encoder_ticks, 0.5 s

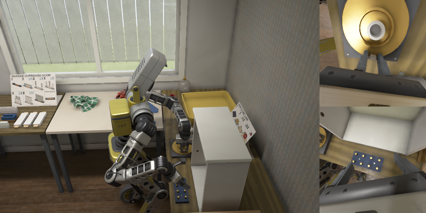R joints -50 23 81 138 -91 92 -31, 187 -437 162, 55 15 -82, 26 -97 0, 110. L joints 64 -5 -87 90 -115 95 165, 316 -112 43, 0 0 -100, 95 -32 0, 26. Torso joints 348. Base. Camera -136 -1310 1231, 20 81 -55, 97 -24 -1
1483,2309,2967,3616,1015,3100,1696,110,2782,1990,1055,3076,734,3127,3924,26,348,0,0,2048

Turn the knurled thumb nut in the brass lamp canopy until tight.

1483,2309,2967,3616,1015,3100,1696,110,2784,1990,1053,3076,737,3125,3908,10,348,0,0,2048
